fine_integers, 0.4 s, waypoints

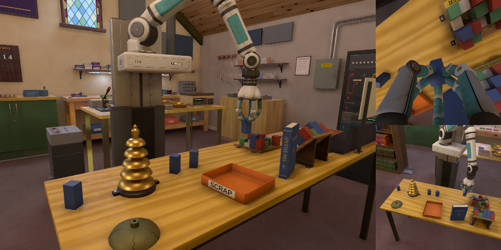R 382 395 891, 0 0 -100, 95 33 0, 25, tips 0 -21 145, 18 -2 145, 13 13 144, -13 18 146, -24 -8 146. Camera 1189 -279 1055, -89 41 -19, 42 91 2
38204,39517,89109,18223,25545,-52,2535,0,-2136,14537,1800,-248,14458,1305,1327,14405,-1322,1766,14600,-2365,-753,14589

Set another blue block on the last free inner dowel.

32296,47417,89096,16794,26549,-100,1058,0,464,12737,-1100,-1448,12758,-1595,727,12905,982,-1331,11603,1235,447,11789
